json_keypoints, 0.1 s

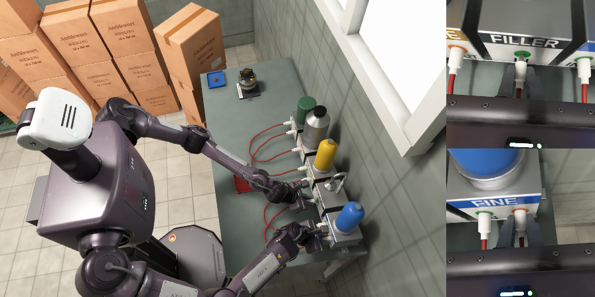R 691 -124 57, 67 0 -74, 1 -100 1, 16. L 676 33 57, 68 0 -73, 0 -100 0, 16. Base. Camera 410 -378 1198, -4 54 -84, 98 -13 -13
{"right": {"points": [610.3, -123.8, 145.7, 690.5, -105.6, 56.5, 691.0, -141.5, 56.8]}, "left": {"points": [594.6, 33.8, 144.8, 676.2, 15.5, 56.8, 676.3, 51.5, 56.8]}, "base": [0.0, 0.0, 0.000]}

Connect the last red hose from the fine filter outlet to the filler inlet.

{"right": {"points": [610.5, -124.7, 144.5, 692.3, -114.1, 56.9, 692.5, -134.3, 56.9]}, "left": {"points": [601.4, 33.1, 145.3, 683.0, 22.7, 57.3, 683.1, 42.8, 57.3]}, "base": [0.4, 0.0, 0.000]}
